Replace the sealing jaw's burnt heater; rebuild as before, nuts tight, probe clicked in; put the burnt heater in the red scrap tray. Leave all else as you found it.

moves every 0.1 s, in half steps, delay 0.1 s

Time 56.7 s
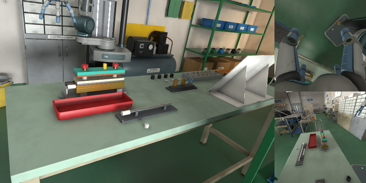C523 R383529561500600500594500535161t500407658i593500658m500593658r407500658e411473626

hold
B500500494
B500500480
B500500461
R498500502 B500500446
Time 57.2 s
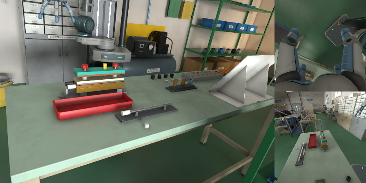C523 R380529563500600500595500532161t500407658i593500658m500593658r407500658e410473627

B500500441
B500500446
B500500458
B500500475
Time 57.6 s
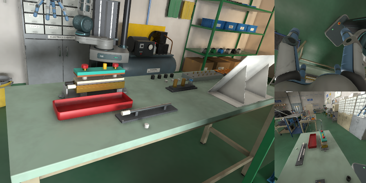C523 R366529575500600500599500516161t500407658i593500658m500593658r407500658e407473632

B503500493
R501500498 B511500502
B524500503
B536500501
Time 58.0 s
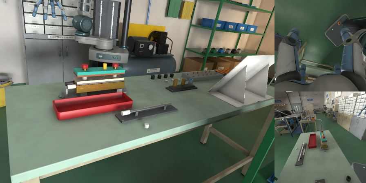C523 R364529574500600500599500513161t500407658i593500658m500593658r407500658e407473632

B547500500
B555500500
B560500500
B561500500
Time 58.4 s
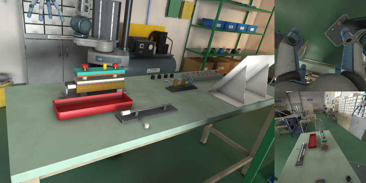C523 R367529552500600500599500513161t500407658i593500658m500593658r407500658e409473612

B560500500
B556500500
B549500500
B539500499
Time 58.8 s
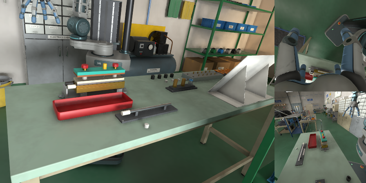C523 R371529526500600500599500513161t500407658i593500658m500593658r407500658e413473586

B527500499
B514500500
B505500505
B504500517
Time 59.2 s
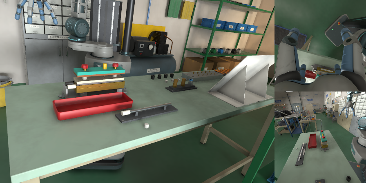C523 R372529516500600500599500513161t500407658i593500658m500593658r407500658e414473574

B508500534
R503500495 B513501550
B517501561
B519501566
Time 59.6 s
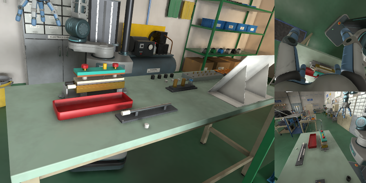C523 R382529504500600500597500524161t500407658i593500658m500593658r407500658e416473567

B519501567
B519501566
B517501559
B514501548
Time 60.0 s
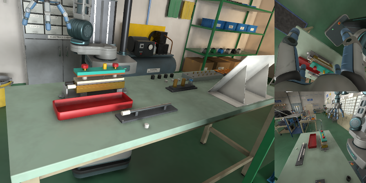C523 R402529484500600500590500543161t500407658i593500658m500593658r407500658e423473553

B509500533
B505500516
R498500502
hold
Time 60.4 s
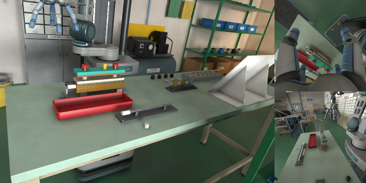C523 R412529477500600500586500551161t500407658i593500658m500593658r407500658e428473546

hold
hold
Rt500501500i499500500m500499500r501500500
Rt500512500i488500500m500488500r512500500
hold
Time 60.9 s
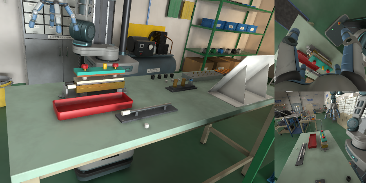C523 R411529477500600500586500551161t500407658i593500658m500593658r407500658e428473546

Rt500511500i489500500m500489500r511500500
Rt500510499i490500499m500490499r510500499
Rt500511500i489500500m500489500r511500500
Rt500511500i489500500m500489500r511500500
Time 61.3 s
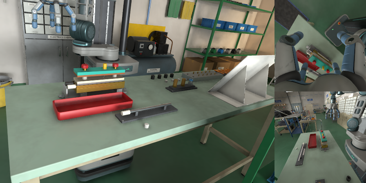C523 R411529477500600500586500551139t500421658i580500658m500580658r420500658e428473546

Rt500512500i489500500m500489500r511500500
Rt500511500i489500500m500489500r511500500
Rt500511500i489500500m500489500r511500500
Rt500512500i489500500m500489500r511500500
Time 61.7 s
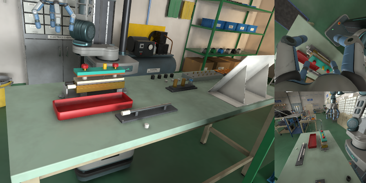C523 R411529477500600500586500551112t500436658i567500658m500567658r433500658e428473546

Rt500512500i489500500m500489500r511500500
R502500498500504500500t500512500i488500500m500489500r512500500
R507502493500512500500t500512500i488500500m500488500r512500500
R512506486500522500500t500512500i488500500m500488500r512500500
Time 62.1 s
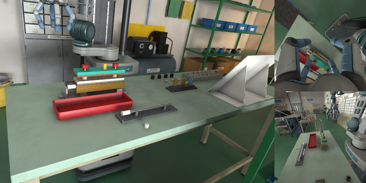C523 R411529477500600500587500550085t500450658i554500658m500554658r446500658e428473546

R519508481500532498500t500513500i487500500m500487500r513500500
R524510477500544498500t500506500i487500500m500487500r513500500
R528514474500554498500t500506500i493500500m500492500r507500500
R535516469500560498500i494500500m500494500r506500500e520500475
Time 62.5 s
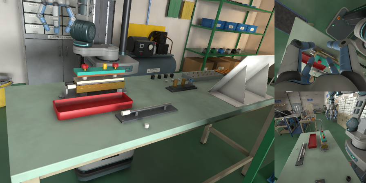C523 R415530474501600500596499529057t500464658i539500658m500540658r461500658e429473543

R539518468500566498500t500506499i493500498m500493498r507500498e525500471
R544518464500574498500t500501500i497500500m500497500r503500500e525500471
R548520467500580500500i498500500m500498500r502500500e525500471
R550522467502582500500e529500472
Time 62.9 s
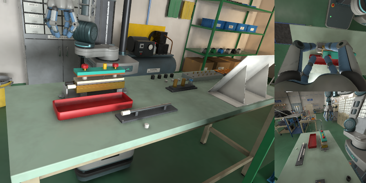C523 R423534467502600500598498482045t500469657i532500657m500532657r468500657e433472538

R553522468502584500500
R553522470502584500500
R553522474500582500500
R552520478500580500500
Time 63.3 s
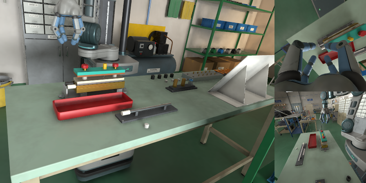C523 R434539460502600500571499429046t500468658i532500658m500532658r468500658e439472532

R549518481500578500500
R547518485502572500500
R542516488500564502500
R536516491500556502500
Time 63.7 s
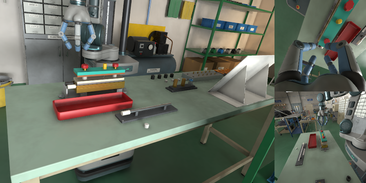C523 R444543456501600500522500403046t500468658i532500658m500532658r468500658e445472528

R529512492500546502500
R525510494500538500500
R519506497500528500500
R510504500500516500500
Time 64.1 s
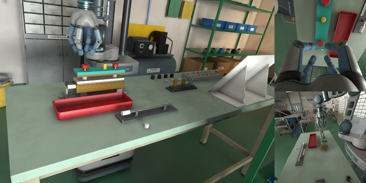C523 R451546454500600500487500401046t500468658i532500658m500532658r468500658e450472526

hold
hold
hold
R500502500500530500500t500503499i496500499m500496499r504500499
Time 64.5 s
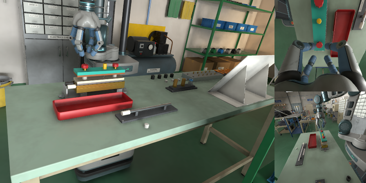C523 R452546454500600500480500402046t500468658i532500658m500532658r468500658e450472526

R500506500500564500500t500506498i491500497m500491497r509500497
R502510500500586500500t500503499i496500499m500496499r504500499
R500510502500596500500t500499501i501500501m500501501r499500501
R500510502500602500500t500498501
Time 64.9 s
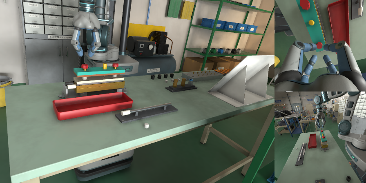C523 R452547454500600500445500416036t500472656i527500656m500527656r473500656e453472525

R500510502500604500500i503500501m500503501r497500501
R500512502500604500500
R500512502500604502500
R500510502500602502500
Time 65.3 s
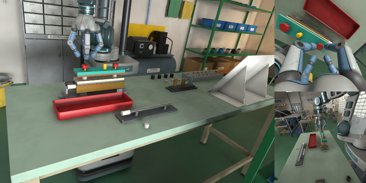C523 R452550454501600500403501476041t500470657i530500658m500530658r470500658e459472525

R500510502500602500500
R500510502500604500500
R500512502500602500500
R500514500500598500500
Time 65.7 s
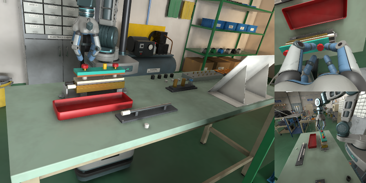C523 R452552455500600500412500548041t500470657i530500657m500530657r470500657e464472524

R500514500500594502500
R500514500500578502500
R500518502500558500500
R500528502500536500500
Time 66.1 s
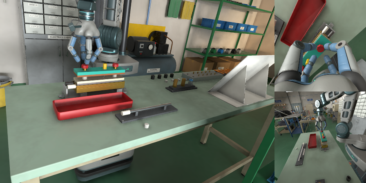C523 R452555455500600500460500592041t500470657i530500657m500530657r470500657e469472523

R500536502500518500500
R502526500e493500495
R500510500
hold
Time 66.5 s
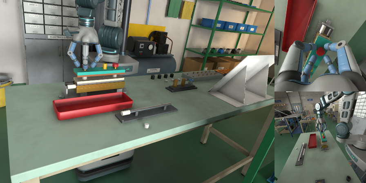C523 R452561455500600500477500597041t500470657i530500657m500530657r470500657e469472521

hold
Rt500506500i494500500m500494500r506500500
Rt500504500i496500499m500496499r504500499
Rt500511496i483500493m500483493r517500493
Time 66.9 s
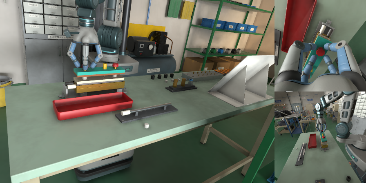C523 R452561455500600500476500597040t500471657i529500657m500529657r471500657e469472521

Rt500505500i495500500m500495500r505500500
Ri501500501m500498501r502500501
R500500500500490500500t500503499i493500497m500494498r505500498
R500502500500450500500t500514492i477500487m500478488r521500488
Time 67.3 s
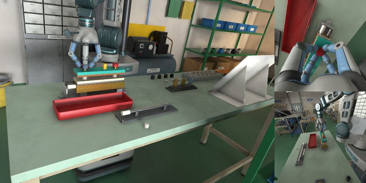C523 R452561455500600500476500597027t500477657i524500657m500523657r478500657e469472521

R500502500500406500500t500522485i464500476m500465476r534500476
R500500500500382500500t500522486m500466476r533500477
R500498500500378500500
R500498498500376500500t500521488m500467477r532500478
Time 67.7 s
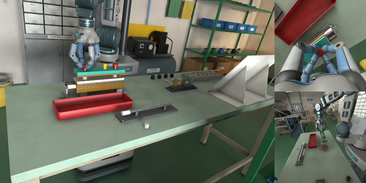C523 R452561455500600500428500570023t500479655i522500655m500521655r480500655e466472522

R500498498500376500500e467500505
R500498498500376498500
R500498498500376498500
R502498498500376498500
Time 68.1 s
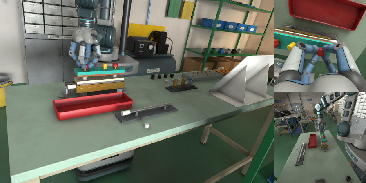C523 R452561455500600500401500488023t500479655i522500655m500521655r480500655e460472523

R502498498500376500500
R502498498500376500500
R502498498500376498500
R502498500500374498500
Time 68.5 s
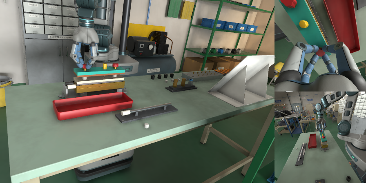C523 R451561455499600500447499416023t500479655i521500655m500521655r480500655e454472523

R502498500500374500500
R502498500500376500500
R502498500502376500500
R502498500502376500500e470500496
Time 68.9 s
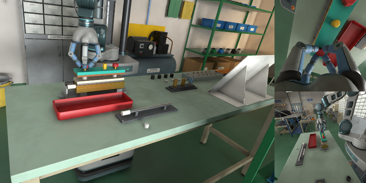C523 R451561455500600499533499406023t500479655i521500655m500521655r480500655e449472523

R502498500500376500500
R502498502500376500500
R502498502500376500500
R502498502500376500500
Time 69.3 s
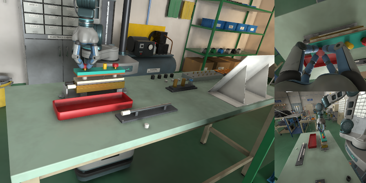C523 R452561455500600500594500466023t500479655i521500655m500521655r480500655e443472523

R502498502500376500500
R502498502500376500500
R500498502500376500500t500520489
R500498502500376500500
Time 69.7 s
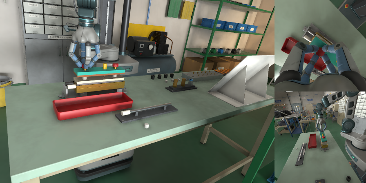C523 R452561455500600500585500552023t500479655i522500655m500521655r480500655e440472522

R500498500500386500500
R500498500500426500500
hold
hold
